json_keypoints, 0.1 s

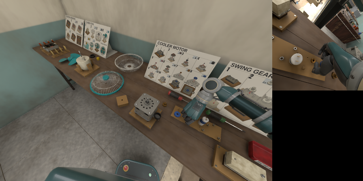R 415 -237 40, 12 -1 -99, -86 49 -11, 18, tips 17 24 106, 17 70 108, 6 43 75, -10 40 67, -22 39 60. Base. Camera 126 12 560, 64 13 -76, 20 -98 0
{"arm": {"points": [400.8, -235.1, 158.8, 431.7, -246.0, 41.9, 399.1, -227.3, 37.6], "thumb": [16.5, 23.6, 106.2], "index": [16.9, 69.6, 107.6], "middle": [5.9, 43.4, 74.7], "ring": [-9.8, 40.2, 66.5], "little": [-21.7, 39.0, 60.0]}, "base": [0.0, 0.0, 0.000]}

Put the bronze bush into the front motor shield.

{"arm": {"points": [422.4, -241.3, 136.7, 439.0, -249.8, 16.7, 406.3, -231.1, 16.7], "thumb": [16.6, 23.8, 106.2], "index": [16.5, 70.2, 107.6], "middle": [5.8, 44.2, 74.3], "ring": [-9.8, 41.0, 66.0], "little": [-21.2, 39.0, 59.4]}, "base": [0.0, 0.2, 0.000]}
